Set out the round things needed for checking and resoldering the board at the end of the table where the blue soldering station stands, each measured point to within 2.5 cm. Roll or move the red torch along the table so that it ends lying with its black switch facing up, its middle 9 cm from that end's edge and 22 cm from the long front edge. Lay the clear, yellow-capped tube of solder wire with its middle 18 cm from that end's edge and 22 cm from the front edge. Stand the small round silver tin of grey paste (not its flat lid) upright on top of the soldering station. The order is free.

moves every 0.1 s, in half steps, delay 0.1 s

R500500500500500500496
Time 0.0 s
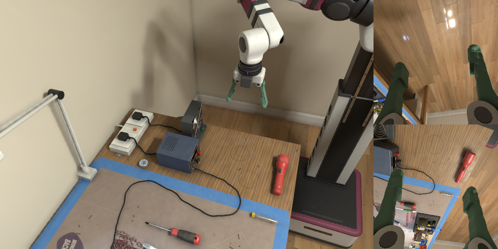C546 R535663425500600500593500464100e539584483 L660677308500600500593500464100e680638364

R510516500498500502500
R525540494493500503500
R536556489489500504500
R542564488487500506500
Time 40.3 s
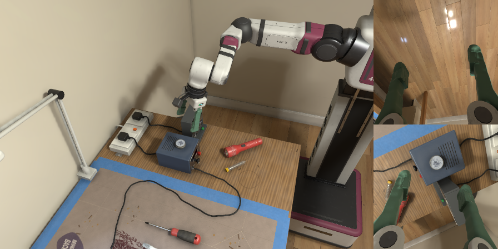C546 R485686429473596494449491586081e537630483 L660713308500600500593500464100e680674364

hold
hold
R500500500
hold
R500500500
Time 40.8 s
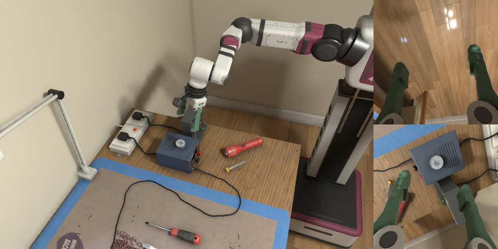C546 R485686429473596494449491586081e537630482 L660713308500600500593500464100e680674364

hold
hold
hold
hold
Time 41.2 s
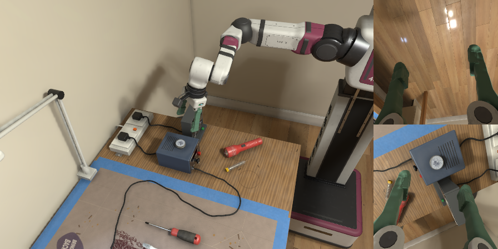C546 R485686429473596494449491586081e537630482 L660713308500600500593500464100e680674364

hold
hold
hold
hold
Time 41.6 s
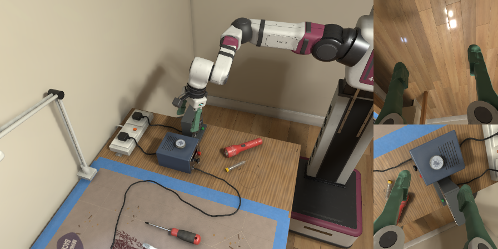C546 R485686429473596494449491586081e537630482 L660713308500600500593500464100e680674364

done
